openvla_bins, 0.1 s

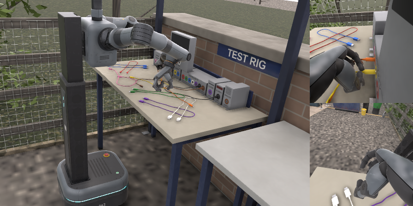R 50 -64 1554, 19 98 1, -95 19 -23, 18, tips 17 22 108, 26 70 109, 6 44 75, -13 40 67. L 70 -268 2288, 29 66 70, 79 25 -56, 0, tips 15 -39 107, 24 -52 109, 6 -44 67, -13 -42 59. Base. Camera 1568, 7 -91 -41

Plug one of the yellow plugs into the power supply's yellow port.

128 128 128 128 128 128 49 128 128 128 128 128 128 128 128 128 128 128 128 129 129 128 128 128 128 0 129 127 128 128 128 128 128 128 128 128 128 128 128 128 128
